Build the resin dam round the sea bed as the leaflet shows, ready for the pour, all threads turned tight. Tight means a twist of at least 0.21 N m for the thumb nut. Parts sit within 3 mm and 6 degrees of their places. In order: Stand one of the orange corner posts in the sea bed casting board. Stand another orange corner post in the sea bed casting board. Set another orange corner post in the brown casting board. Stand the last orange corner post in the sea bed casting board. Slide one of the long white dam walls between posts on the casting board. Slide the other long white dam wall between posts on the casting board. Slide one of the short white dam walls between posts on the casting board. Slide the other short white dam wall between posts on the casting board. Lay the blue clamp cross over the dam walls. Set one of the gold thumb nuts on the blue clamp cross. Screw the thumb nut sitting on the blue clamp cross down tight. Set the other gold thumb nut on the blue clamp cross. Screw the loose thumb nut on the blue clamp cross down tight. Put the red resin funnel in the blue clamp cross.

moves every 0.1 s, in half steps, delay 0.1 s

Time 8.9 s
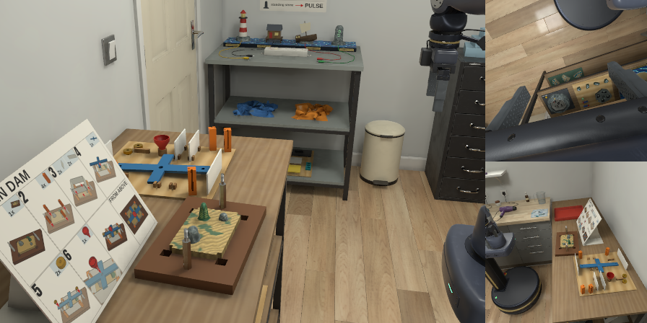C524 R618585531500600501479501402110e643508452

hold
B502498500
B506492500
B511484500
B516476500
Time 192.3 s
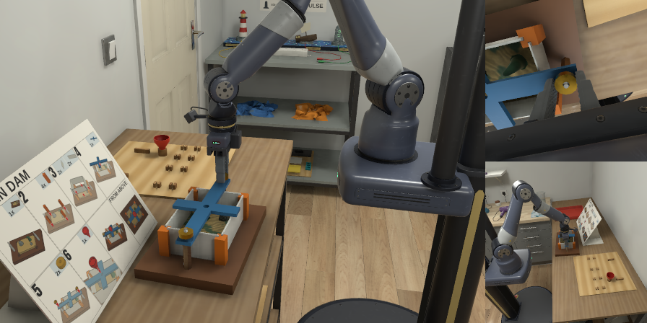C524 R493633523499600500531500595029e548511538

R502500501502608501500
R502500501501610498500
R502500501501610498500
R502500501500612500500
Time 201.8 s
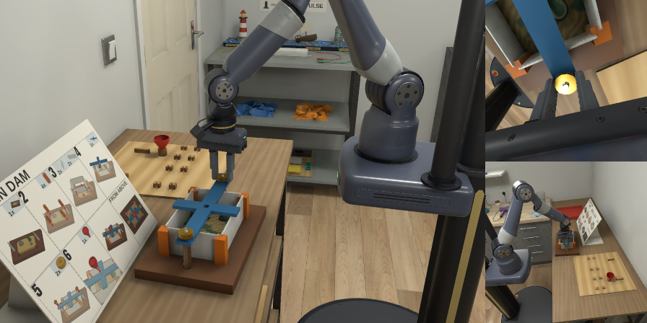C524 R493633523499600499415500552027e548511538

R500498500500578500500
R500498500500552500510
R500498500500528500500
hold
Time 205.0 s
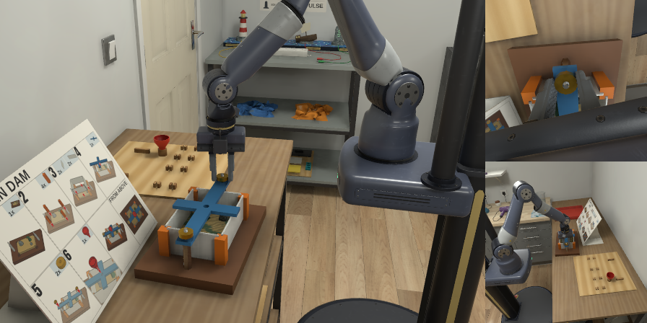C524 R493633523501600501600500498028e548512538

hold
R502498501500528500500
R502498501500558500500
R503498502500584500500
R503498502500600500500
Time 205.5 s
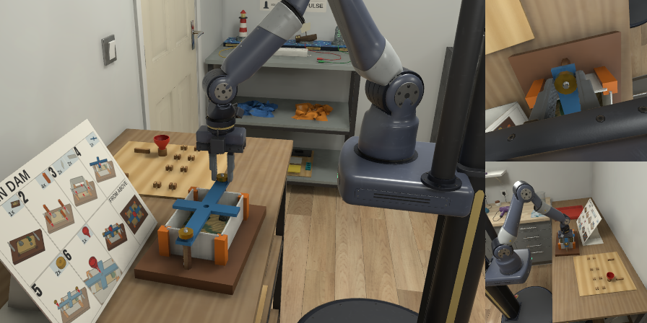C524 R493633523501600501595499469028e548512538

R503498502500608500500
R503498502503610499500
R503498502503610499500
R503498502500610500500
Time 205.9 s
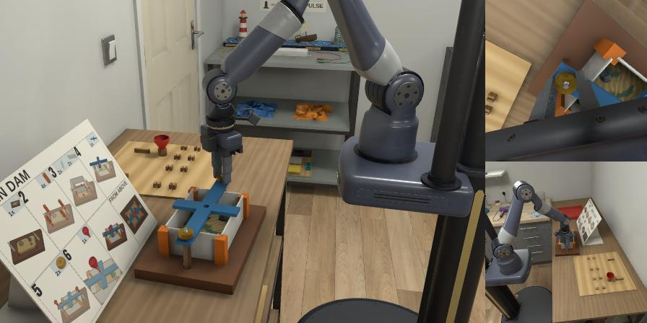C524 R493634523501600500544500410028e547512538

R503498502500610500500
R504498501500608500500
R503498499501606498500
R503498499501600498500
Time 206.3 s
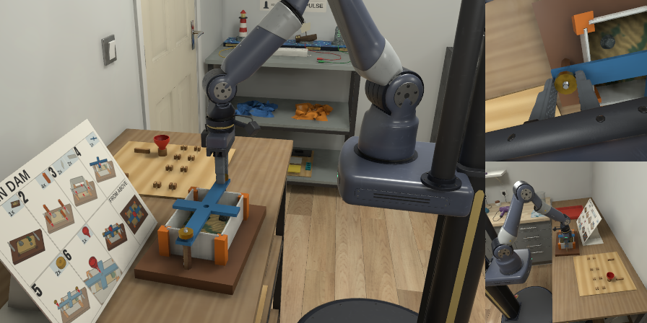C524 R493634523501600499465499406028e547512539

R503498499500582500500
R503498499502564501500
R503498499500556500500
R503498499500554500500
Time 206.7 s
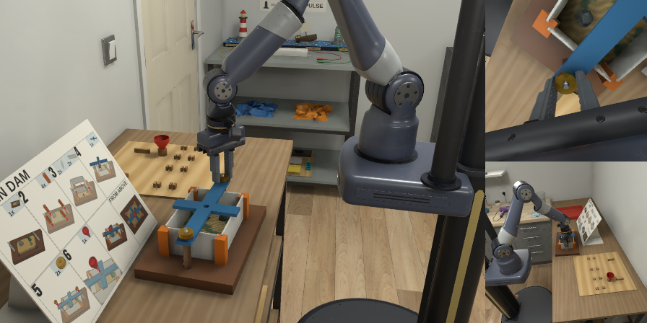C524 R493634523500600499419500441028e548511539

R502498501500552500500
R502500501500552500500
R502500501500552500500
R502500501500554500500
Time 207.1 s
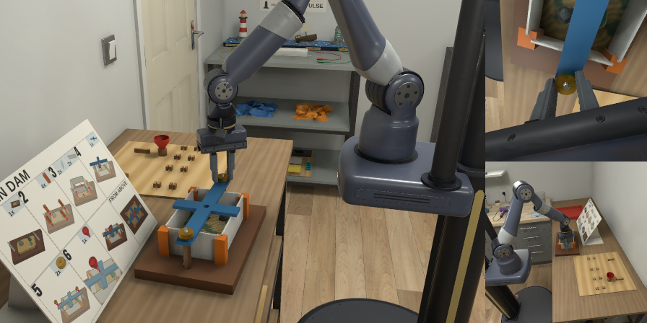C524 R493634523500600499403500477027e548511539

R502500501500554500500
R502498501500552500500
R502498501501540498500
R502498501500482500500
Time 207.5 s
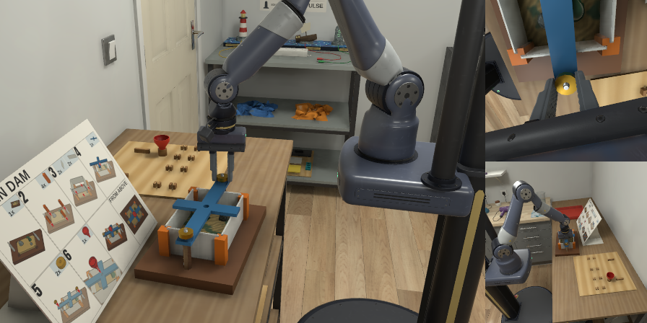C524 R493634523499600499401500514027e548511539

hold
hold
hold
hold
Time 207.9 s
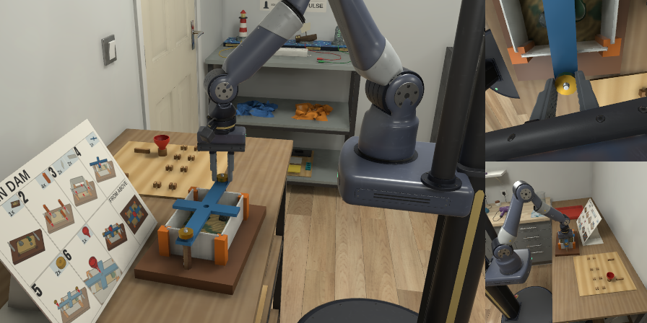C524 R493634523500600499400500503027e548511539

R502498501500516500500
R502498501500532500500
R502498501500536500500
R502498501500532500500
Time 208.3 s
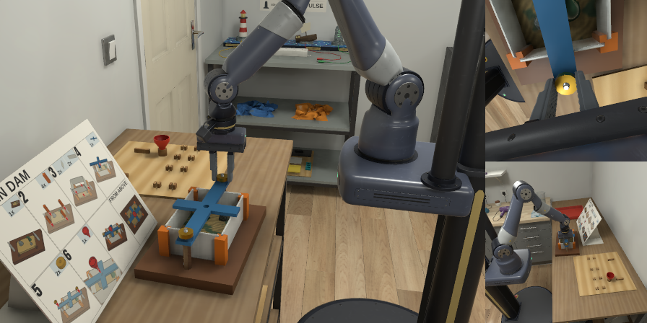C524 R493634523500600499402500520027e548511539

R502498501500520500500
hold
hold
R502498501500504500515
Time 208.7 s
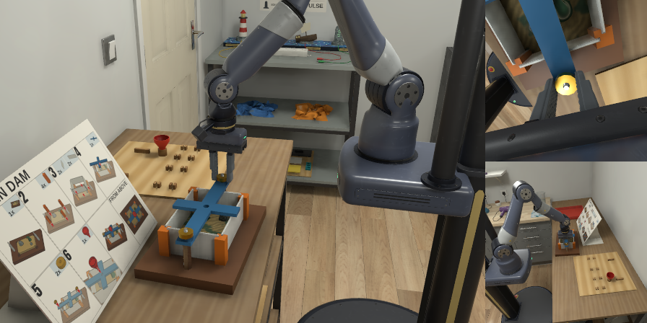C524 R493634523500600499404500528027e548511539

hold
hold
hold
hold
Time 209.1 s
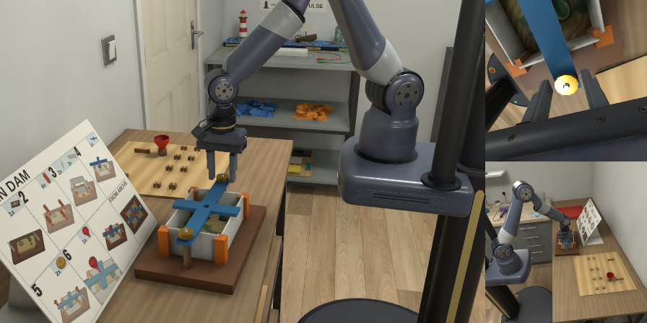C524 R493633523500600499404500529042e548511539

hold
R501478503
R499456509499498502500
R485440533499494502503
R469436561500488500507
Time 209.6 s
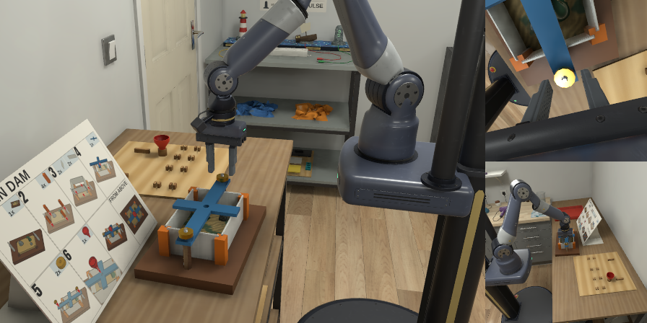C524 R492626525499600499404499527045e552508541

R450456591500482500500
R438482612500480500504
R435498620500478500500
R434500622500476500504
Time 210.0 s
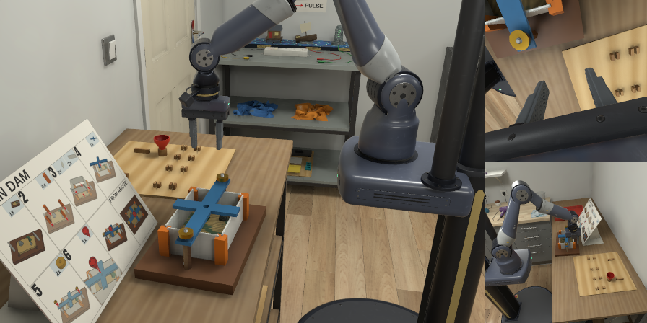C524 R479620548499600498401500513053e547510551

R434500622502476501500
R434500622502478501504
R434500622502478501500
R435500620502478501504
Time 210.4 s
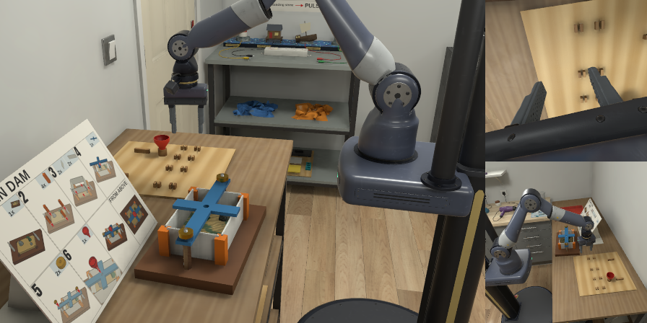C524 R464620574500600499400500496061e537519563

R433500624502476501500
R435502620502476501504
R435510617502478501500
R441522607502480501500
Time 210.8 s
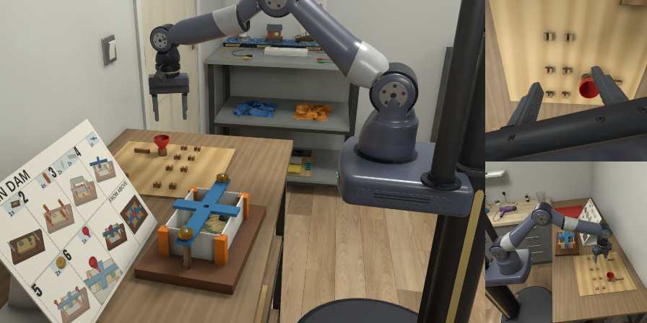C524 R449621600500600499402500478069e527536577

R456550581502484501500
R471572551502490501500
R486566522
R496546507
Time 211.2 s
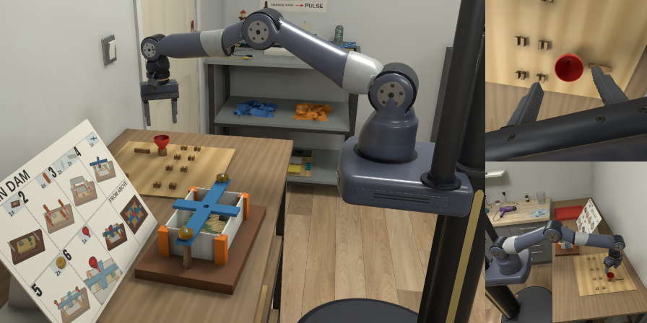C524 R442634613501600500405500470069e520556584

R502522501
R503508499499500502500
R501498498
hold
